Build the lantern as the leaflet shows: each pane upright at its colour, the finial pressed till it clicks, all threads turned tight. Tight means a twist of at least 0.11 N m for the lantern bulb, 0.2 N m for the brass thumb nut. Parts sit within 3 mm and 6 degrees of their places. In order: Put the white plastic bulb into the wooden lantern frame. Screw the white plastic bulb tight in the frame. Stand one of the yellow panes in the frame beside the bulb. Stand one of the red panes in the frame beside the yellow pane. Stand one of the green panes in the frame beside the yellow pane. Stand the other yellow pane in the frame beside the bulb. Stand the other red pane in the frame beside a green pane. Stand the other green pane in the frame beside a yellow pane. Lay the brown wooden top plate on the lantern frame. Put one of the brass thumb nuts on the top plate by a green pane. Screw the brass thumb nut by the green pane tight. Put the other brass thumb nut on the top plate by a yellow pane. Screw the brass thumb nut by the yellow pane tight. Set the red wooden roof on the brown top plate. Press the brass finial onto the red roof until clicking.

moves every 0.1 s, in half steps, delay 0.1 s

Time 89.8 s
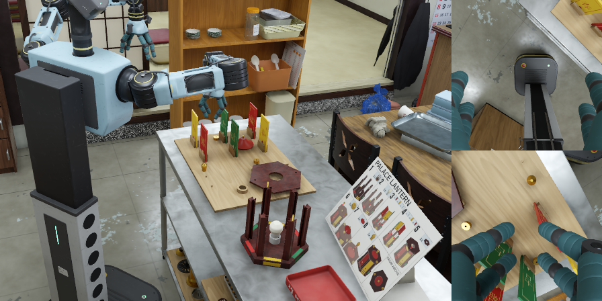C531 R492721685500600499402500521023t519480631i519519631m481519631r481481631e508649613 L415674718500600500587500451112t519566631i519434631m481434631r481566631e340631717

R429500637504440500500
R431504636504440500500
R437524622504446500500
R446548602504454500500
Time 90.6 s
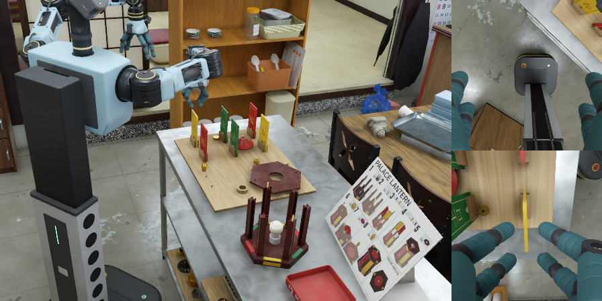C531 R473730722499600499406499466023t519480631i519519631m481519631r481481631e487658648 L415674719500600500587500451112t519566631i519434631m481434631r481566631e339630717

hold
R500502498
hold
hold
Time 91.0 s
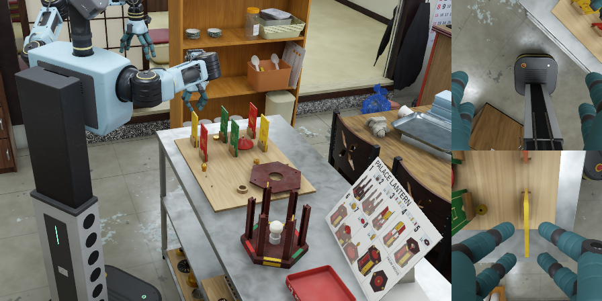C531 R473734723500600500407500464023t519480631i519519631m481519631r481481631e486659650 L415674718500600500587500451112t519566631i519434631m481434631r481566631e339630717

hold
hold
R500498496
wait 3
R500518496t500502500i500498500m500498500r500501500
R500536496t500506498i500491497m500492497r500508498
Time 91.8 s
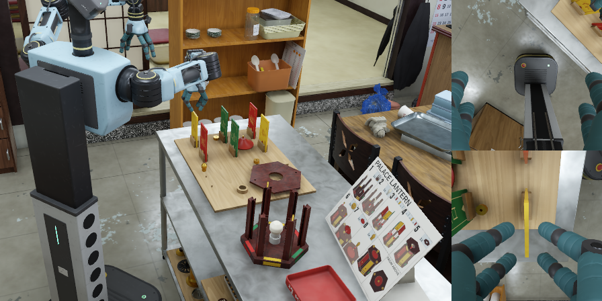C531 R474734723500600500407500464023t519480631i519519631m481519631r481481631e486659649 L415674718500600500587500451112t519566631i519434631m481434631r481566631e339631717

R500550494502498500500t500503500i500497500m500497500r500503500
R500550494t500506498i500491497m500491497r500508497
R500536494t500499501i500501501m500502501r500499501
Ri500502501m500502501
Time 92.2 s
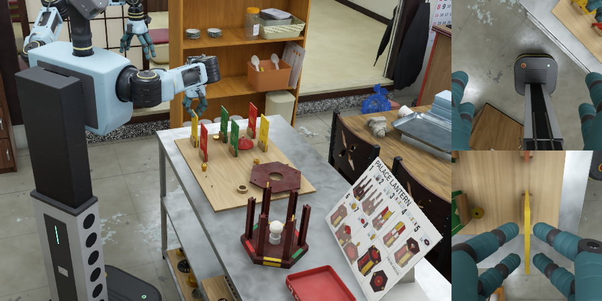C531 R474742722500600500407500464011t519486630i519513630m481513630r481486630e486663650 L415674718500600500587500451112t519566631i519434631m481434631r481566631e339631717

Rt500498501
R498500498t500505500i500497501m500497501r500503501
hold
Rt500505500i500495500m500495500r500505500
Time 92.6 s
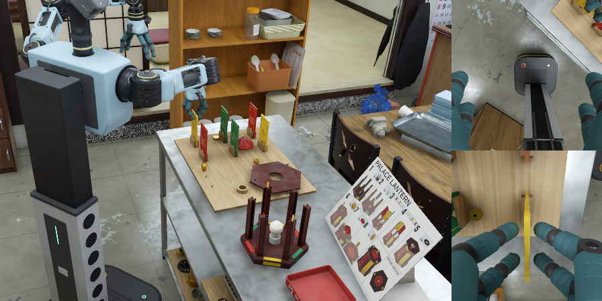C531 R474743722500600501407500464011t519486631i519514631m481514631r481486631e486664650 L415674718500600500587500451112t519566631i519434631m481434631r481566631e339631717

Rt500505500i500495500m500495500r500505500
Rt500505500i500495500m500495500r500505500
Rt500505500i500495500m500495500r500505500
Rt500501499i500497499m500498499r500502499
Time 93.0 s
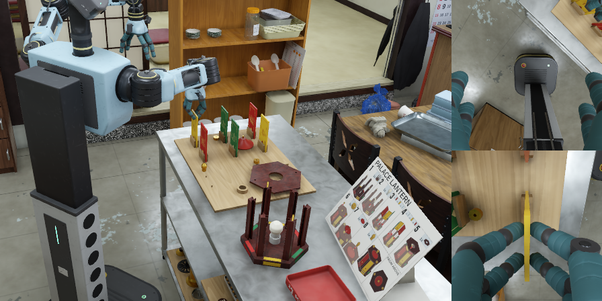C531 R474743722500600501407500464002t519491632i519510632m481509631r481490631e486664650 L415674718500600500587500451112t519566631i519434631m481434631r481566631e339631717

Rt500507496i500488494m500490495r500510495
Rt500512493i500480489m500481490r500519490
Rt500516492i500476486m500477487r500523487
hold
hold
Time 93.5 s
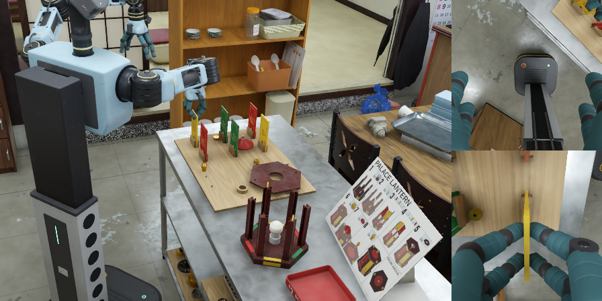C531 R474743722500600501407500464000t519493630i519508631m481508631r481492631e486664650 L415674718500600500587500451112t519566631i519434631m481434631r481566631e339631717

R498478496
R500452498
R500414498e506454496 Le504502502
R500382498
R498358496
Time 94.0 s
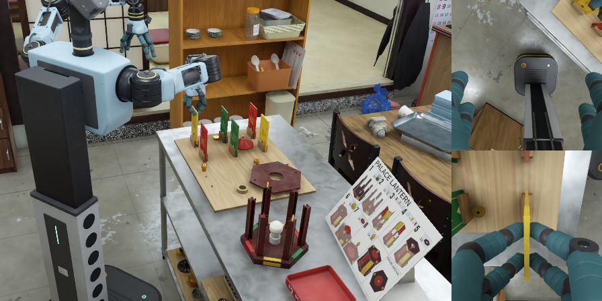C531 R474737722500600501407500464000t519493630i519508631m481508631r481492631e487661649 L415674718500600500587500451112t519566631i519434631m481434631r481566631e339631717

R498350494498500500500
R505348484498498500500
R511350470498496500500
R520364443498490500500
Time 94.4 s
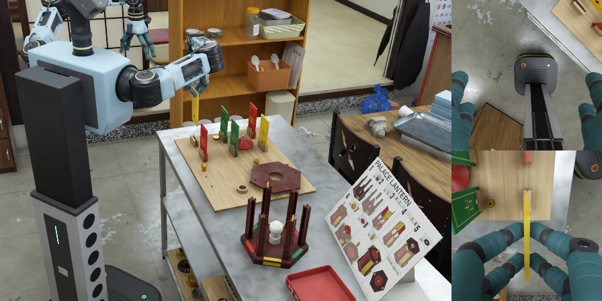C531 R474713722500600501407500464000t519493630i519508631m481508631r481492631e489649646 L415674718500600500587500451112t519566631i519434631m481434631r481566631e339631717

R533384417498486500500
R544414390498482500500
R551442372498480500500
R555470360498478500500
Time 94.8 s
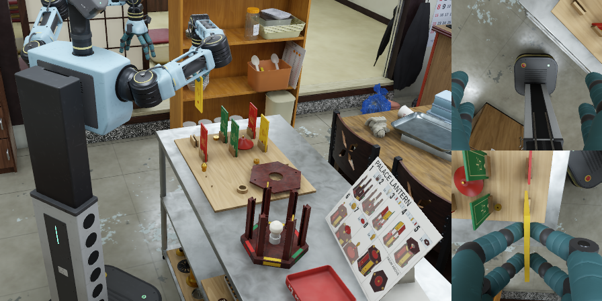C531 R479693711500600501410501457000t519493630i519508631m481508631r481492631e496640635 L415674719500600500587500451112t519566631i519434631m481434631r481566631e339631717

R557486356498476502500
R557496354498476502500e547518360
R555498354498476500500e535526359
R555500354498476500500e521530361
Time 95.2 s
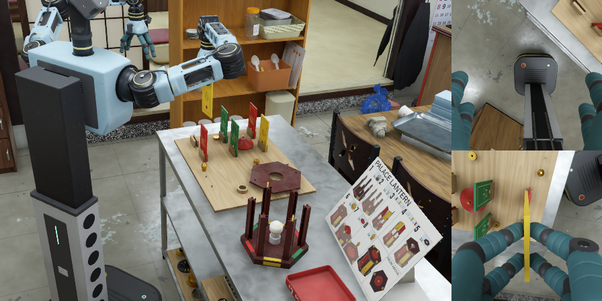C531 R488690687500600501416500446000t519493630i519508631m481508631r481492631e506641612 L415674718500600500587500451112t519566631i519434631m481434631r481566631e339631717

R555500354496476500500
R555500354496476500500
R555500354496476500500
R555500354498476500500
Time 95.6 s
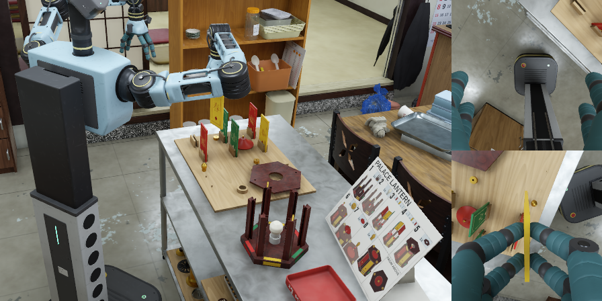C531 R498690664500600501424501435000t519493630i519508631m481508631r481492631e509647588 L415674718500600500587500451112t519566631i519434631m481434631r481566631e339631717

R555500354498476500500
R553500354498476500500
R553500356496476500500
R553500356496476500500e439556408
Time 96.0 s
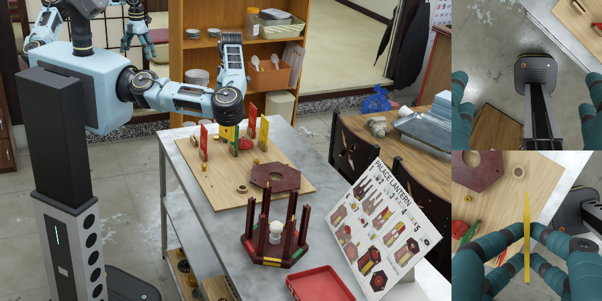C531 R508690640500600501434501425000t519493630i519508631m481508631r481492631e503659567 L415674718500600500587500451112t519566631i519434631m481434631r481566631e340631717

R555500356496476500500e431536409
R555500354498476498500e421512409
R556500352498476498500e419488417
R556498352496476498500e417466421
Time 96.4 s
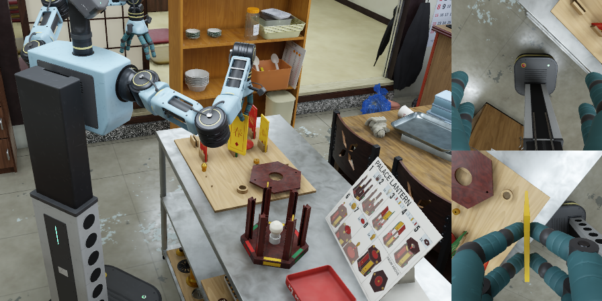C531 R517690616499600501445500417000t519493630i519508631m481508631r481492631e492667551 L415674718500600500587500451112t519566631i519434631m481434631r481566631e339631717

R556498352496476498500e419446431
R555496354496476498500e420430445
R555494354498476498500e426420457
R556496352498476498500e437420472
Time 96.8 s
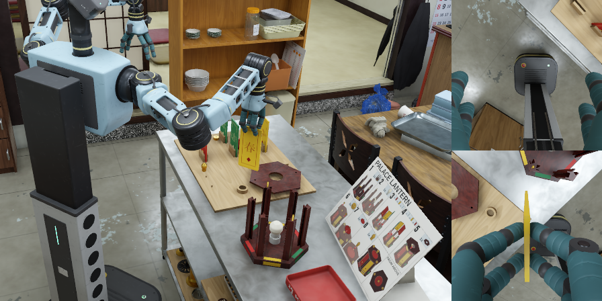C531 R527690592499600501457500410000t519493630i519508631m481508631r481492631e478660539 L415674718500600500587500451112t519566631i519434631m481434631r481566631e340631717

R558494352498476496500e453442482
R558494352498476496500
R557496354498476496500
R555498354498476498500
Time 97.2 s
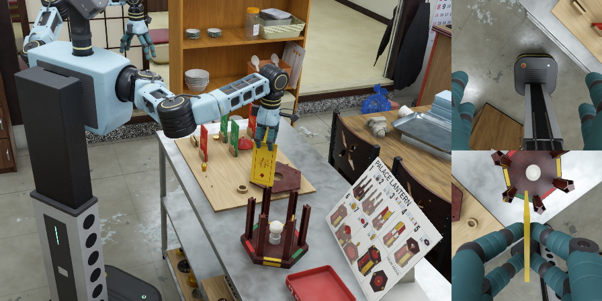C531 R536690569499600501469501405000t519493630i519508631m481508631r481492631e470650535 L415674718500600500587500451112t519566631i519434631m481434631r481566631e340631717

R549502364496478498500
R536514395496482498500
R523524431
R509522464
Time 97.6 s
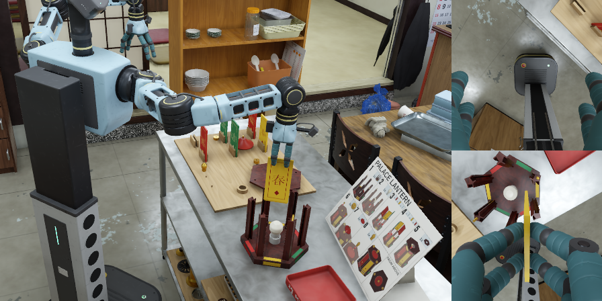C531 R545691547499600501481501402000t519493630i519508631m481508631r481492631e471649536 L416674718500600500587500451112t519566631i519434631m481434631r481566631e340631717

hold
R498504494
hold
hold
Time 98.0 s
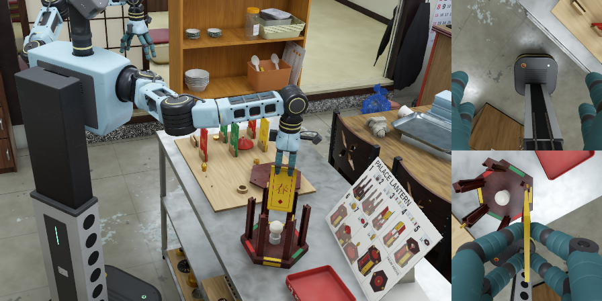C531 R547694543500600500484500401000t519493630i519508631m481508631r481492631e471650536 L415674718500600500587500451112t519566631i519434631m481434631r481566631e339631717

hold
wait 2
R494498500
hold
hold
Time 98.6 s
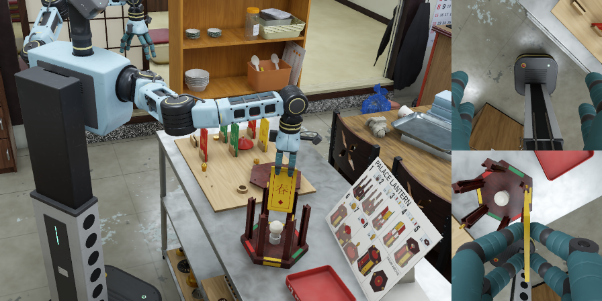C531 R547694542500600500484500401000t519493630i519508631m481508631r481492631e471650536 L415674718500600500587500451112t519566631i519434631m481434631r481566631e340631717

hold
hold
R496512500502498500500
R494528500e494518496
R494542500
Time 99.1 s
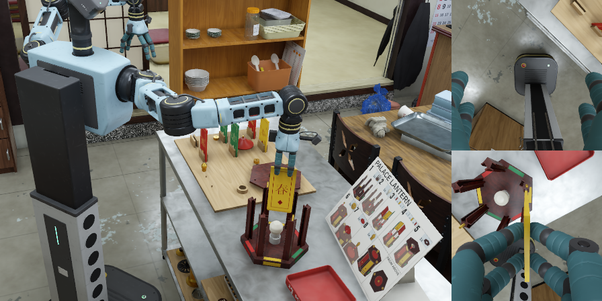C531 R547694542500600500484500401000t519493630i519508631m481508631r481492631e471650536 L415674718500600500587500451112t519566631i519434631m481434631r481566631e340631717

R496550498500498498500
R496560500
R496570500
R496590500
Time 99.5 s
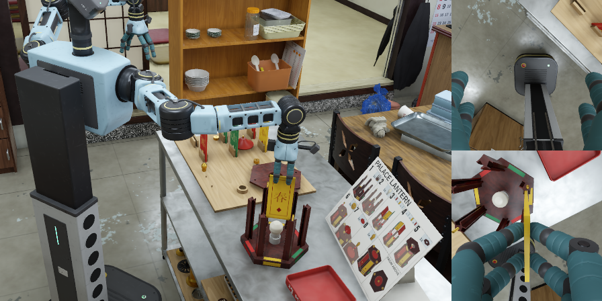C531 R546703542500600500485500401000t519493630i519508631m481508631r481492631e470653535 L415674718500600500587500451112t519566631i519434631m481434631r481566631e340631717

R498608500e506530500
R498622500e510538502 Le502500500
R498624500e512538504 Le500500500
R498610500t500514493i500476486m500478487e514534507
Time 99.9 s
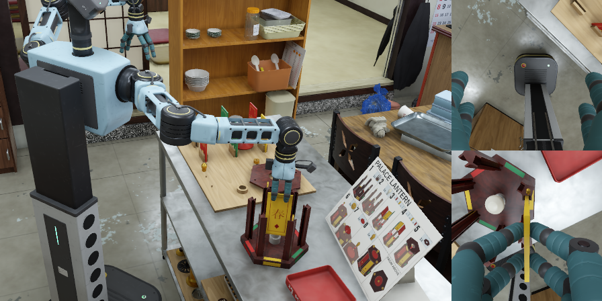C531 R547720543500600500485500401000t519493630i519508631m481508631r481492631e471657535 L415674718500600500587500451112t519566631i519434631m481434631r481566631e340631717

R498592500
R496566500
R496546500
R496524500
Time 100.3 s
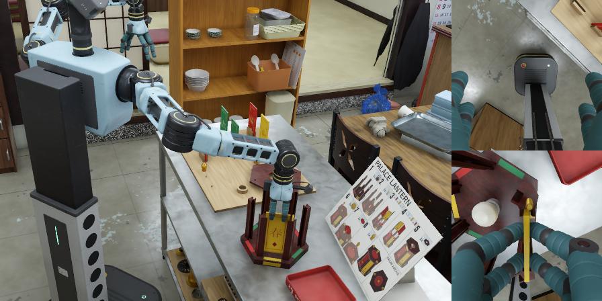C531 R547737543500600500485500401000t519493630i519508631m481508630r481492631e473662536 L415674718500600500587500451112t519566631i519434631m481434631r481566631e340631717

hold
hold
hold
hold
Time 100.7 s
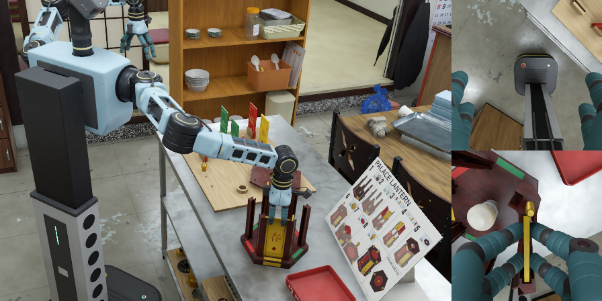C531 R547740543500600500485500401001t519492631i519509632m481509631r481491631e473663536 L415674718500600500587500451112t519566631i519434631m481434631r481566631e340631718

R498498500t500507497i500487494m500488495r500512495
Rt500501500i500499500m500500499r500501500
Rt500498500i500502500m500502500r500498500
Rt500496500i500504500m500504500r500496500
Rt500494500i500506500m500505500r500494500
Rt500494500i500506499m500505500r500494500
Rt500497500i500504500r500496500
Rt500499500i500501500
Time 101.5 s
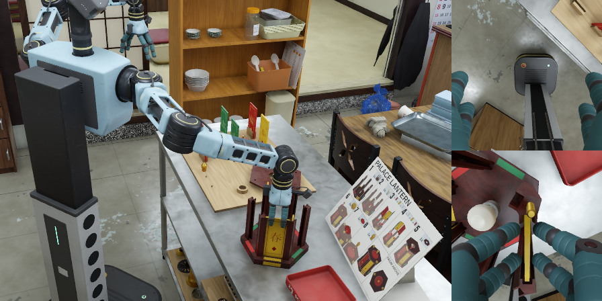C531 R547741543500600500485500401013t519486631i519515631m481514631r481486631e473663536 L415674718500600500587500451112t519566631i519434631m481434631r481566631e340631717

R496488498
R496468500
R496434502
R496398504500500502500e488476492
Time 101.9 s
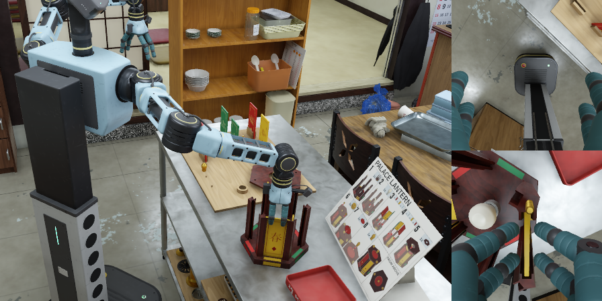C531 R547738543501600500485500401014t519485631i519515631m481515631r481485631e473662536 L415674718500600500587500451112t519566631i519434631m481434631r481566631e340631717

R485392527500506502500t500496500i500504500m500504500r500496500
R467418569500514502500
R452452608500522500500
R443478630500526500500e488488496
